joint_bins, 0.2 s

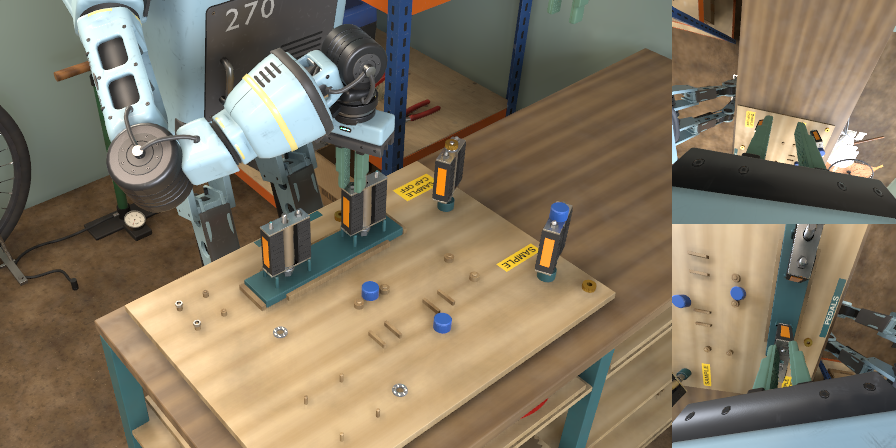R joints 71 21 -64 113 67 -112 145, 378 -67 986, 0 0 -100, -91 -42 0, 15. L joints 102 53 -64 104 96 -114 -37, 436 299 1176, 0 0 -100, 100 1 0, 32. Torso joints 500. Base. Camera 1187 -723 1762, -61 47 -64, 61 79 0

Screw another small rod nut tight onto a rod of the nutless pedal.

130 129 126 128 129 130 126 56 128 128 128 128 128 128 128 74 128 128 128 128
